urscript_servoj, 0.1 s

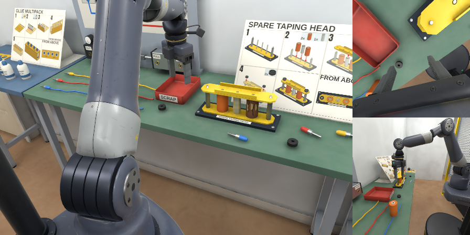R joints -29 44 62 0 74 -142, 540 265 143, 0 0 -100, -15 -99 0, 72. Torso joints 470. Camera -81 -358 565, 57 61 -56, 68 -72 -9
servoj([-0.5018, 0.7685, 1.0782, 0.0032, 1.2945, -2.4854])
rq_move(88)
set_torso([0.470])

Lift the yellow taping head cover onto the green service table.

servoj([-0.4093, 0.7638, 1.0728, 0.0026, 1.3051, -2.2897])
